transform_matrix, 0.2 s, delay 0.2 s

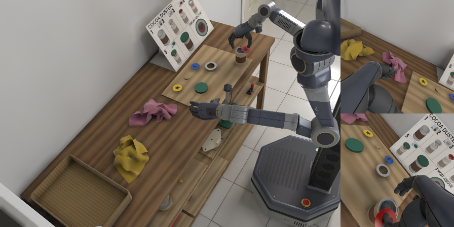R 436 -233 924, 0 0 -100, 98 19 0, 64, tips 15 8 124, 24 86 126, 7 88 125, -10 40 66, -22 39 59. L 461 216 970, 40 -71 -57, -87 -49 0, 96, tips 15 12 123, 21 -106 124, 4 -106 125, -13 -107 122, -28 -104 102. Base. Camera 67 1044 2053, 37 -52 -77, -90 -41 -15
right matrix: -0.192 0.981 -0.002 0.436 0.981 0.192 0.000 -0.233 0.001 -0.002 -1.000 0.924; gripper: 0.064; thumb: 0.015 0.008 0.124; index: 0.024 0.086 0.126; middle: 0.007 0.088 0.125; ring: -0.010 0.040 0.066; little: -0.022 0.039 0.059
left matrix: 0.285 -0.871 0.401 0.461 -0.498 -0.492 -0.715 0.216 0.819 0.004 -0.573 0.970; gripper: 0.096; thumb: 0.015 0.012 0.123; index: 0.021 -0.106 0.124; middle: 0.004 -0.106 0.125; ring: -0.013 -0.107 0.122; little: -0.028 -0.104 0.102
base: 0.000 0.000 0.000

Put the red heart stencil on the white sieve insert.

right matrix: -0.193 0.981 -0.003 0.436 0.981 0.193 0.002 -0.233 0.003 -0.002 -1.000 0.926; gripper: 0.063; middle: 0.007 0.085 0.126; little: -0.021 0.039 0.059
left matrix: 0.285 -0.871 0.401 0.461 -0.498 -0.492 -0.714 0.216 0.819 0.004 -0.574 0.970
